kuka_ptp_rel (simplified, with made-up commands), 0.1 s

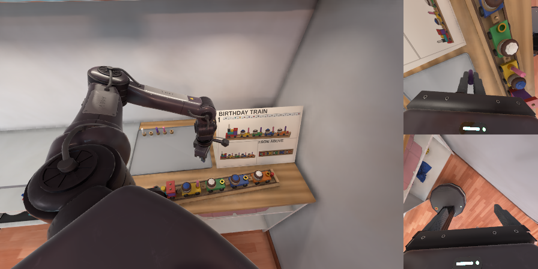R joints 27 121 -29 144 -68 17 133, 264 -361 272, 0 0 -100, 0 -100 0, 110. L joints 87 65 -111 105 -67 -8 60, 421 322 99, 0 1 -100, -93 -37 0, 11. Torso joints 771. Base. Head 42 48. Camera 112 53 720, 49 45 -74, 67 -74 0

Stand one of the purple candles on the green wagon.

L: PTP_REL {A1 -0.86, A2 -3.12, A3 0.94, A4 1.54, A5 -0.77, A6 -1.11, A7 4.60}
L: GRIP(7.3)
